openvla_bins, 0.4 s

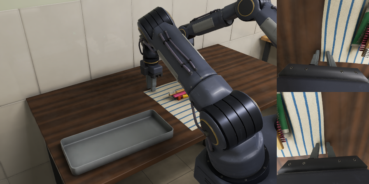R 223 -76 1270, 3 86 51, -52 -42 74, 24. L 58 -22 1185, 3 86 51, 52 42 -75, 24. Base. Camera 603, -3 -86 -51

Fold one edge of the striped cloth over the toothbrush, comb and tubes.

128 131 130 128 128 128 55 129 132 130 128 128 128 56 128 128 128
